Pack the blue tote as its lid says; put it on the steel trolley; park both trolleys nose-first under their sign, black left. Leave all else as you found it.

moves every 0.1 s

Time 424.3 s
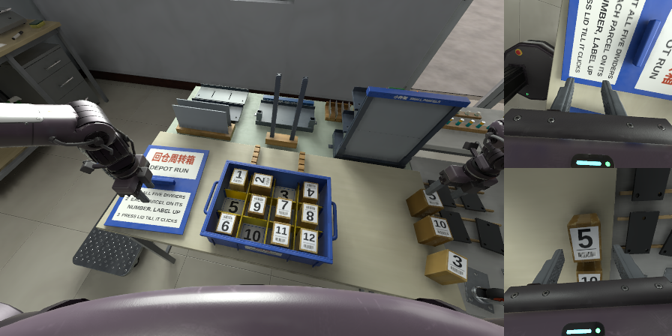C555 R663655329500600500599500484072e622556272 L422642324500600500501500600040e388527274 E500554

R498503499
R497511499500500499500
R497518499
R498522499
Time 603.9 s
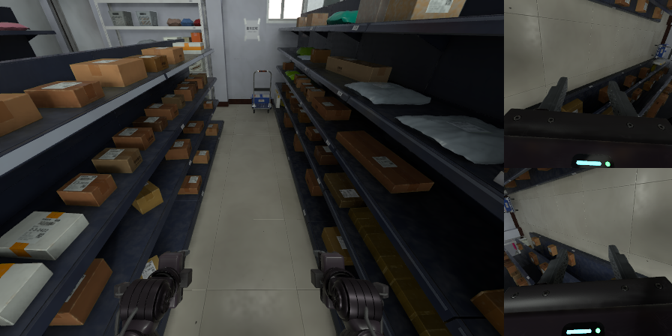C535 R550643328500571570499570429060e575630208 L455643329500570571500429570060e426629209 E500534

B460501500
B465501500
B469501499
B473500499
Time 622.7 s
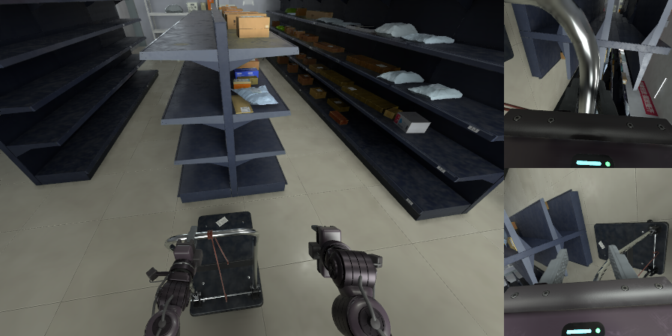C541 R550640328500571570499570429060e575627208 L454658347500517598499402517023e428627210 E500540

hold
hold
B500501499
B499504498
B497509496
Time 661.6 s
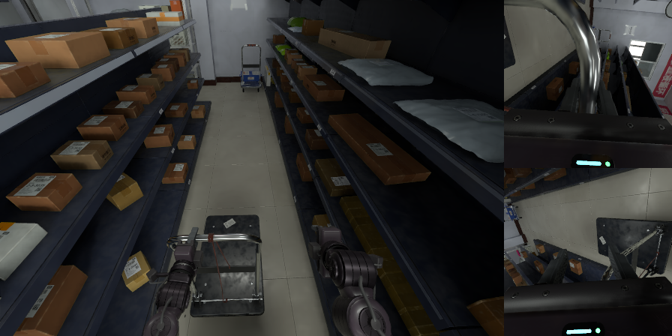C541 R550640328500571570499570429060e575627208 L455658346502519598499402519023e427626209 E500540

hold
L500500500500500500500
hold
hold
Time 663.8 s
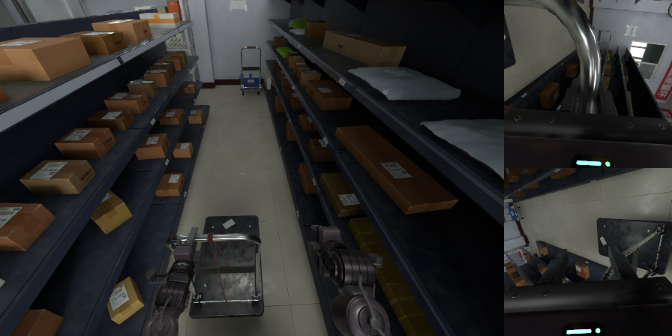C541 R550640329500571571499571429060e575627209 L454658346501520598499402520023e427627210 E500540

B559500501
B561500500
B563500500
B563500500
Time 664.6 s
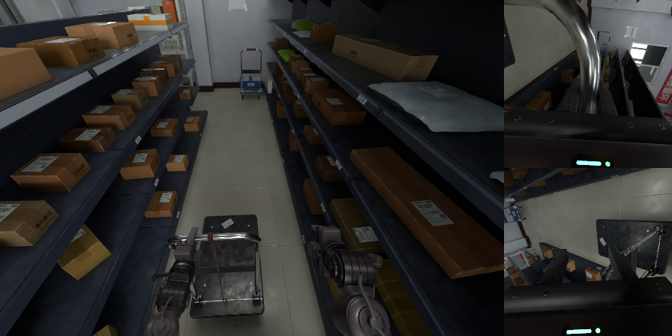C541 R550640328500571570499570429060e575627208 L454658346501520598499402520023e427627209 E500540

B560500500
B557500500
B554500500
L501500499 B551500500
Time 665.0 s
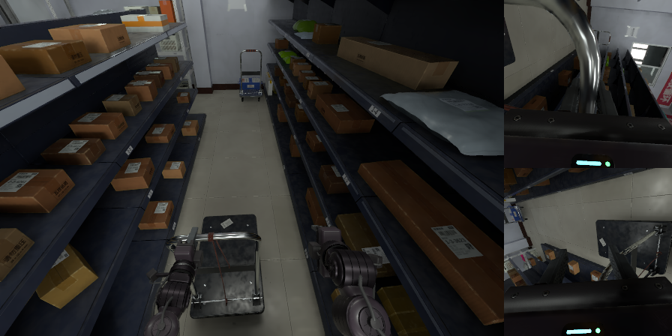C541 R550640328500571570499570429060e575627208 L455658346501520598499402520023e427627209 E500540

B547500500
B543500500
B538500500
B533500500
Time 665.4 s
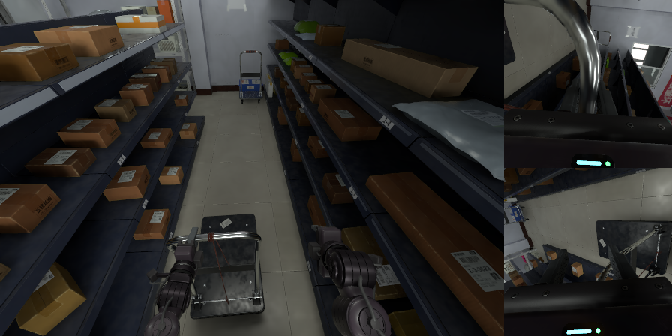C541 R550640328500571570499570429060e575627208 L455658345501520598499402520023e427627208 E500540

B528500500
B523500500
B518500500
B512500500
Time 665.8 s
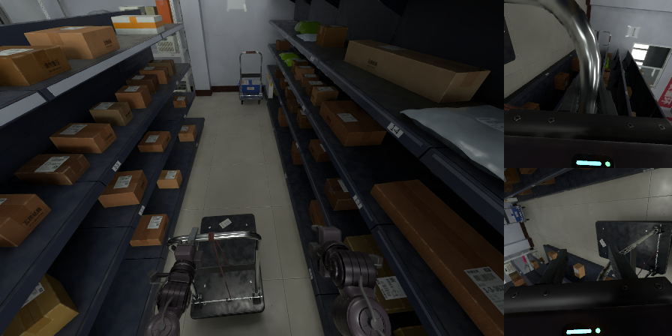C541 R550640328500571570499570429060e575627207 L455658345501520598499402520023e427627208 E500540

hold
hold
hold
hold
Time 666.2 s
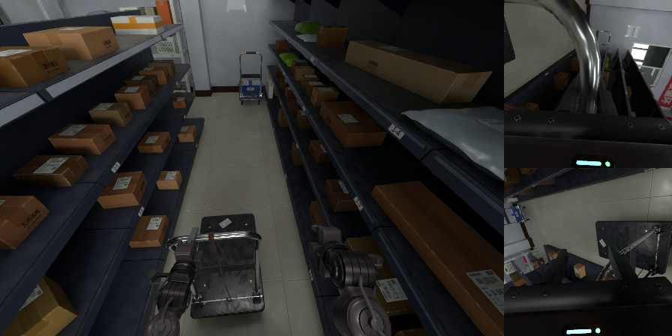C541 R550640328500571571499571429060e575627208 L455658346502519598499402519023e427627209 E500540

hold
hold
hold
hold
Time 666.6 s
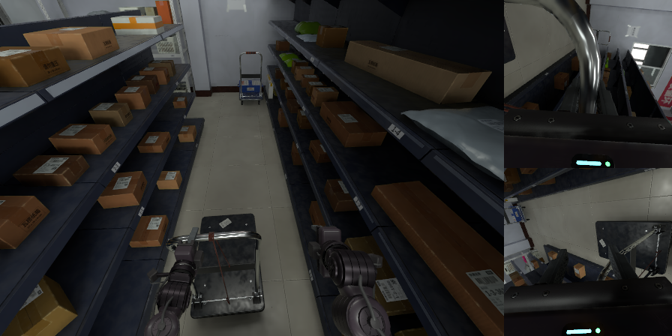C541 R550640328500571570499570429060e575627208 L455658346502519598499402519023e427627209 E500540

L500499499500500500500
hold
hold
hold
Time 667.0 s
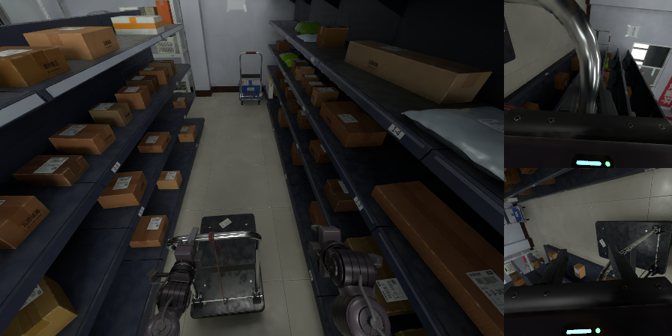C541 R550640328500571570499570429060e575627208 L455658346502519598499402519023e427627209 E500540

hold
hold
hold
hold
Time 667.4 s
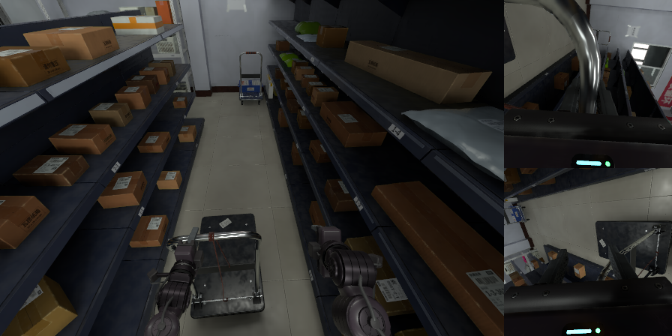C541 R550640328500571570499570429060e575627208 L455658346502519598499402519023e427627209 E500540

hold
hold
hold
hold
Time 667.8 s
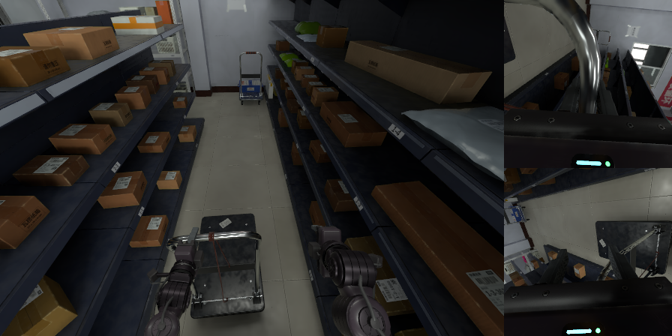C541 R550640328500571570499570429060e575627208 L455658346502519598499402519023e427627209 E500540

hold
hold
hold
hold
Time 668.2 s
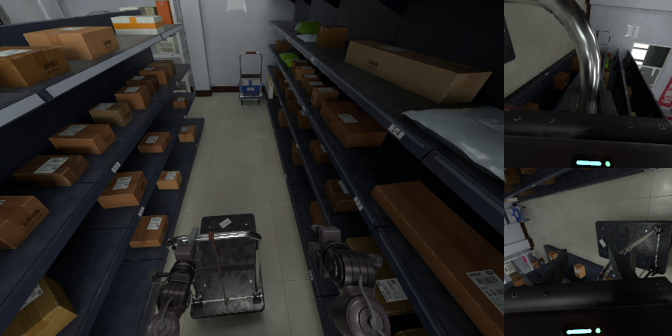C541 R550640328500571570499570429060e575627208 L455658346502519598499402519023e427627209 E500540

hold
B501500500
B504500500
B510501500
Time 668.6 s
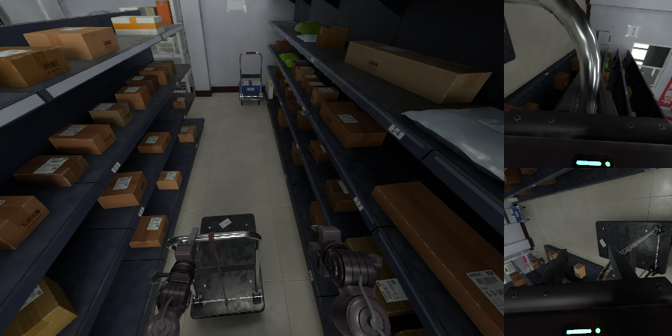C541 R550640329500571571499571429060e575627209 L455658346502520598499402520023e427627209 E500540

B516501500
B521502500
B527502500
B532502500
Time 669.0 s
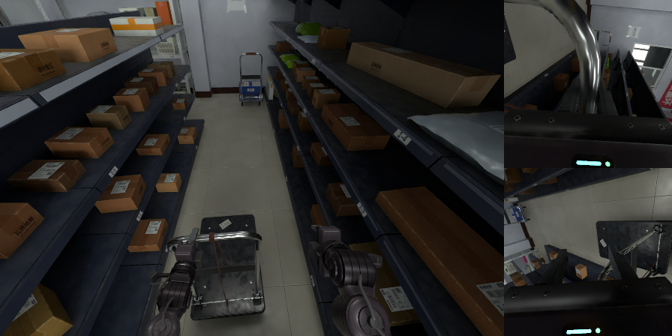C541 R550640329500571571499571429060e575627209 L455658346501520598498402520023e427627209 E500540

B536503501
B540503501
B545503500
B548504500
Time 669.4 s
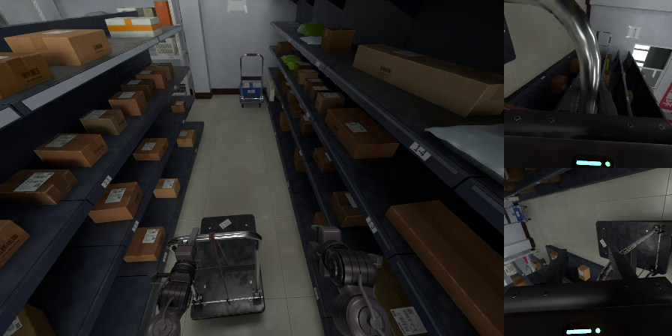C541 R550640329500571571499571429060e575627209 L455658346501520598498402520023e428627209 E500540

B552504501
B555504501
B557504500
B560505500
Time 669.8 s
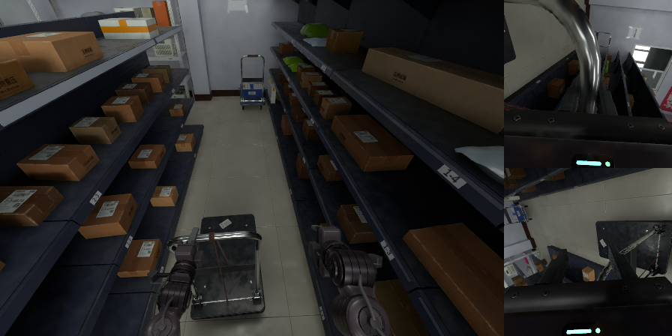C541 R550640329500571570499570429060e575627208 L455658346501520598499402520023e427627209 E500540

B562505501
B563504501
B563504500
B564505500
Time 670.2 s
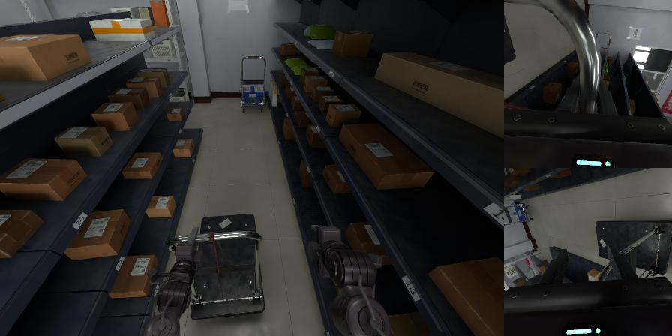C541 R550640328500571570499570429060e575627208 L455658346502520598499402520023e427627209 E500540

B564505501
B563505501
B562505500
B561504500
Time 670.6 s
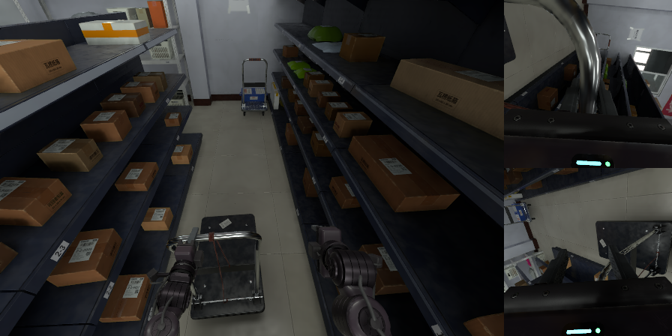C541 R550640328500571570499570429060e575627208 L455658346502520598499402520023e427627209 E500540

B558504501
B556504501
B553504500
B550504500
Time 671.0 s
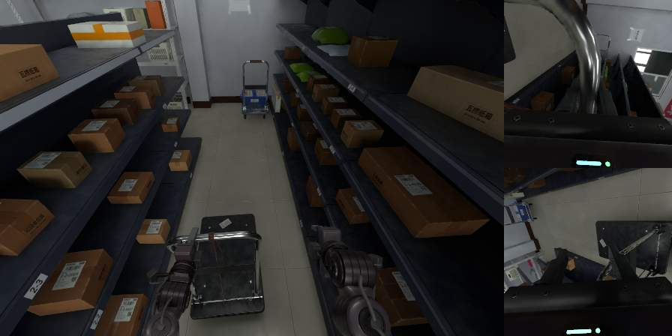C541 R550640328500571570499570429060e575627208 L455658345502520598499402520023e427626208 E500540

B546504500
B542503500
B538502501
B533502501
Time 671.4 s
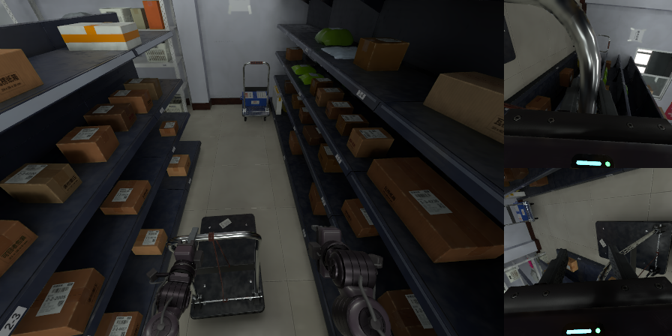C541 R550640328500571570499570429060e575627208 L455658345502520598499402520023e427626208 E500540

B528502500
B523502500
B518502500
B513501500
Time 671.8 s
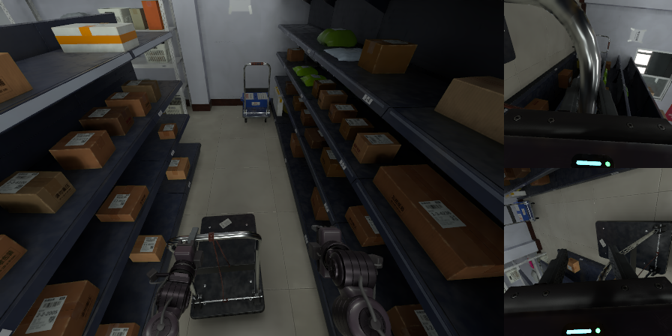C541 R550640328500571570499570429060e575627207 L455658345502520598499402520023e427626208 E500540

B507500500
hold
hold
hold
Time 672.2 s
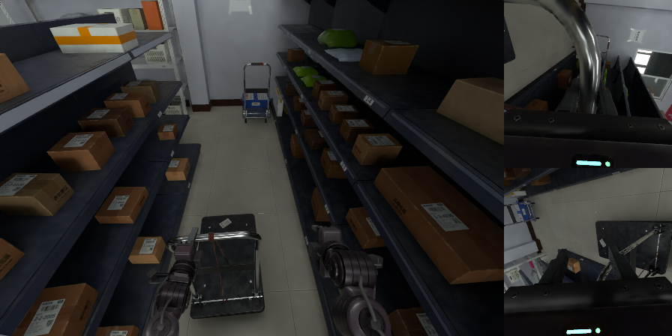C541 R550640328500571570499570429060e575627208 L455658345502519598499402519023e427626209 E500540

hold
hold
L500500500
hold
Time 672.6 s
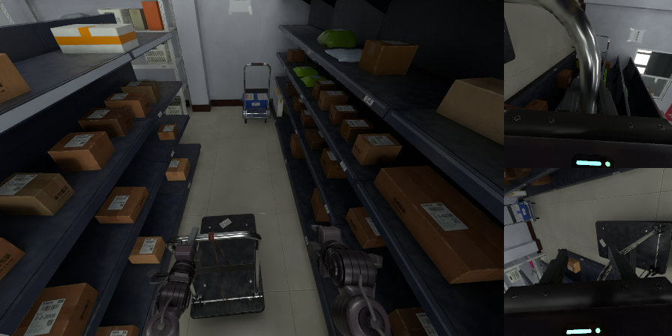C541 R550640328500571570499570429060e575627208 L455658346502519598499402519023e427627209 E500540

hold
hold
hold
hold
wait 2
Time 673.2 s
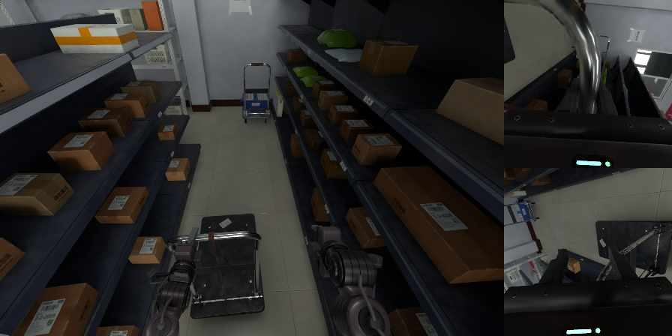C541 R550640328500571570499570429060e575627208 L455658346502519598499402519023e427627209 E500540

B503500500
B508500500
B514501500
B520501501
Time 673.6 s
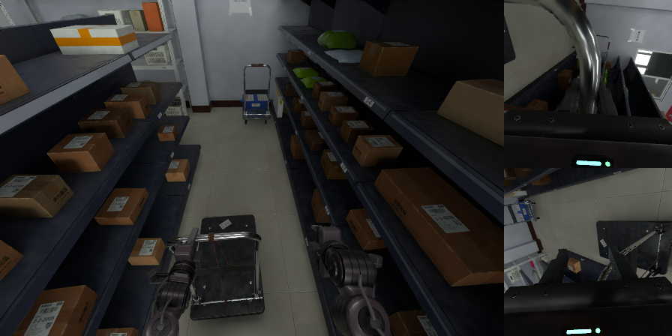C541 R550640329500571571499571429060e575627209 L455658346502520598499402520023e427627210 E500540

B526502501
B531502501
B535502500
B540502501
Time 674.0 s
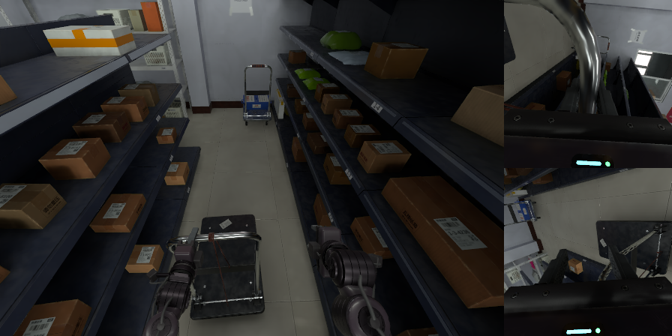C541 R550640329500571571499571429060e575627209 L455658346502520598499402520023e427627209 E500540

B544502501
B548502501
B551503501
B554503501
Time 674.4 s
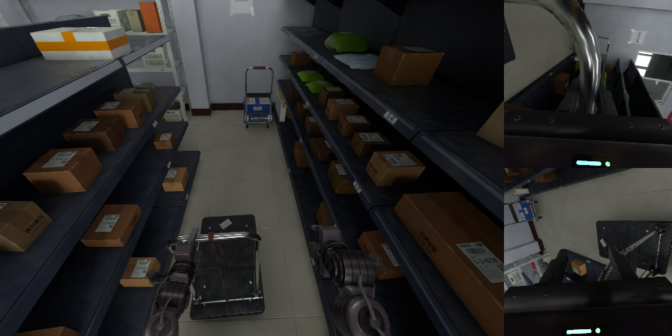C541 R550640329500571570499570429060e575627209 L455658346502520598499402520023e427626209 E500540

B557503501
B560503501
B562504501
B563504502
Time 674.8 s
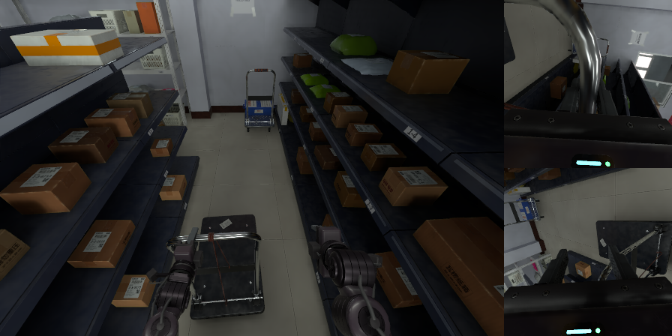C541 R550640329500571570499570429060e575627209 L455658346502520598499402520023e427626209 E500540

B563503502
L500500500 B564503502
B564504501
B563504501
